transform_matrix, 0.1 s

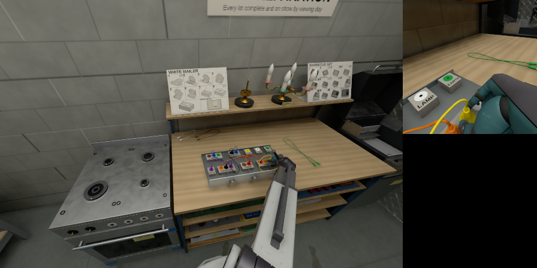R 601 -489 54, 59 22 -77, 30 -95 -4, 3, tips 15 33 122, 17 69 123, 7 33 76, -8 29 68, -18 30 60. Base. Camera 37 149 825, 77 -18 -61, -23 -97 0
matrix: 0.746 0.301 0.594 0.601 0.210 -0.953 0.219 -0.489 0.632 -0.039 -0.774 0.054; gripper: 0.003; thumb: 0.015 0.033 0.122; index: 0.017 0.069 0.123; middle: 0.007 0.033 0.076; ring: -0.008 0.029 0.068; little: -0.018 0.030 0.060
base: 0.000 0.000 0.000

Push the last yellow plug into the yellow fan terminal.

matrix: 0.746 0.301 0.594 0.600 0.210 -0.953 0.219 -0.489 0.632 -0.039 -0.774 0.055; gripper: 0.006; thumb: 0.015 0.030 0.122; index: 0.016 0.067 0.123; middle: 0.007 0.035 0.085; ring: -0.009 0.030 0.073; little: -0.018 0.031 0.065
